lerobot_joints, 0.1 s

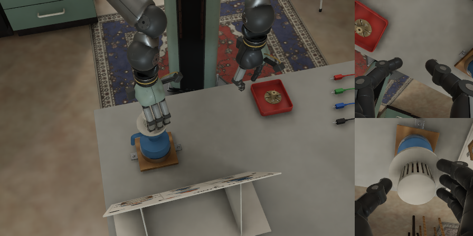R joints 119 4 -123 74 -69 35 124, 609 -38 198, 0 0 -100, 83 56 0, 66, tips 0 -40 144, 23 38 146, 0 43 147, -23 40 147. L joints 132 40 -122 114 -75 27 -63, 490 224 232, 1 0 -100, 76 -66 1, 31, tips 0 25 145, 23 -102 129, 0 -23 146, -23 -100 132. Torso joints 648. Base. Camera 1291 155 1135, -58 -10 -81, -13 99 -3
{"right_j1.pos": 118.9, "right_j2.pos": 3.8, "right_j3.pos": -122.6, "right_j4.pos": 73.8, "right_j5.pos": -68.7, "right_j6.pos": 35.4, "right_j7.pos": 124.2, "right_grip.pos": 52, "right_thumb_x.pos": 0.0, "right_thumb_y.pos": -39.9, "right_thumb_z.pos": 144.4, "right_index_x.pos": 23.0, "right_index_y.pos": 38.3, "right_index_z.pos": 146.4, "right_middle_x.pos": 0.0, "right_middle_y.pos": 43.5, "right_middle_z.pos": 147.0, "right_ring_x.pos": -23.0, "right_ring_y.pos": 40.2, "right_ring_z.pos": 146.5, "left_j1.pos": 132.4, "left_j2.pos": 40.3, "left_j3.pos": -122.2, "left_j4.pos": 113.6, "left_j5.pos": -74.6, "left_j6.pos": 27.0, "left_j7.pos": -62.9, "left_grip.pos": 25, "left_thumb_x.pos": 0.0, "left_thumb_y.pos": 25.5, "left_thumb_z.pos": 144.9, "left_index_x.pos": 23.0, "left_index_y.pos": -102.5, "left_index_z.pos": 129.2, "left_middle_x.pos": 0.0, "left_middle_y.pos": -23.4, "left_middle_z.pos": 146.3, "left_ring_x.pos": -23.0, "left_ring_y.pos": -99.6, "left_ring_z.pos": 131.8, "t1.pos": 647.8, "forward.pos": 0.0, "left.pos": 0.0, "turn_left.pos": 0.0}

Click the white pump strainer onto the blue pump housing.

{"right_j1.pos": 118.9, "right_j2.pos": 3.8, "right_j3.pos": -122.6, "right_j4.pos": 73.7, "right_j5.pos": -68.7, "right_j6.pos": 35.5, "right_j7.pos": 124.1, "right_grip.pos": 53, "right_thumb_x.pos": 0.0, "right_thumb_y.pos": -42.1, "right_thumb_z.pos": 144.4, "right_index_x.pos": 23.0, "right_index_y.pos": 40.6, "right_index_z.pos": 146.3, "right_middle_x.pos": 0.0, "right_middle_y.pos": 43.4, "right_middle_z.pos": 146.0, "right_ring_x.pos": -23.0, "right_ring_y.pos": 40.9, "right_ring_z.pos": 146.1, "left_j1.pos": 132.4, "left_j2.pos": 40.3, "left_j3.pos": -122.2, "left_j4.pos": 113.6, "left_j5.pos": -74.6, "left_j6.pos": 26.9, "left_j7.pos": -62.9, "left_grip.pos": 25, "left_thumb_x.pos": 0.0, "left_thumb_y.pos": 25.9, "left_thumb_z.pos": 144.8, "left_index_x.pos": 23.0, "left_index_y.pos": -102.8, "left_index_z.pos": 128.9, "left_middle_x.pos": 0.0, "left_middle_y.pos": -22.9, "left_middle_z.pos": 146.3, "left_ring_x.pos": -23.0, "left_ring_y.pos": -103.6, "left_ring_z.pos": 127.9, "t1.pos": 647.8, "forward.pos": -0.1, "left.pos": 0.0, "turn_left.pos": 0.0}
